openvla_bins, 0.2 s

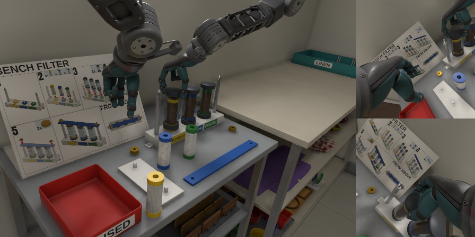R -17 -89 891, -8 89 45, -85 -30 44, 49, tips 16 12 125, 24 76 125, 6 76 125, -10 40 59. L -130 -28 652, -8 89 44, 57 40 -72, 54, tips 15 -13 124, 23 -81 125, 6 -81 125, -10 -40 66. Base. Camera 487, 9 -90 -44

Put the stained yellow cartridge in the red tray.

128 128 128 135 53 90 93 127 120 130 128 132 129 128 132 129 128 128 127 128 128 128 128 128 128 143 128 128 128 128 128 128 128 128 128 128 128 128 128 128 128
